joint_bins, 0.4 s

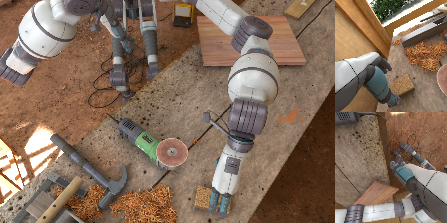R joints 108 29 -39 121 -60 94 11, 512 74 293, -18 96 -22, -38 -28 -88, 35, tips 72 128 92, 38 177 119, 6 189 126. L joints 121 35 -69 62 73 -65 6, 1030 250 99, 1 -1 -100, -95 33 -1, 92, tips 21 -2 153, 30 -114 155, 6 -114 154. Torso joints 242. Camera 1290 72 865, -58 6 -81, 9 100 1

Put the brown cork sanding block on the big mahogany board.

128 128 128 128 128 128 128 74 128 128 128 128 128 128 128 128 128 126 130 122 129 130 135 129 178 128 125 128 128 132 128 128 132 128 128
